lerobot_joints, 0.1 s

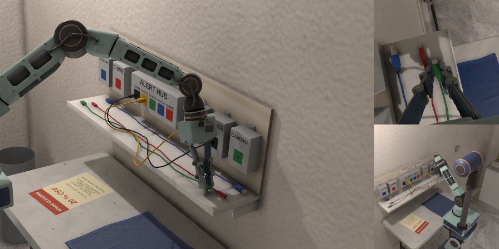R joints 3 50 -43 73 17 55 50, 563 -376 37, 0 -35 -94, -100 -1 0, 15. Torso joints 408. Base. Camera -378 -1409 835, 58 70 -41, 79 -61 7
{"j1.pos": 3.5, "j2.pos": 49.8, "j3.pos": -42.8, "j4.pos": 73.3, "j5.pos": 17.0, "j6.pos": 54.9, "j7.pos": 49.7, "grip.pos": 11, "t1.pos": 408.2, "forward.pos": 0.0, "left.pos": 0.0, "turn_left.pos": 0.0}

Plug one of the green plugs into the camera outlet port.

{"j1.pos": 4.0, "j2.pos": 46.7, "j3.pos": -41.3, "j4.pos": 74.7, "j5.pos": 15.8, "j6.pos": 54.0, "j7.pos": 43.7, "grip.pos": 0, "t1.pos": 408.2, "forward.pos": -0.1, "left.pos": 0.0, "turn_left.pos": 0.0}
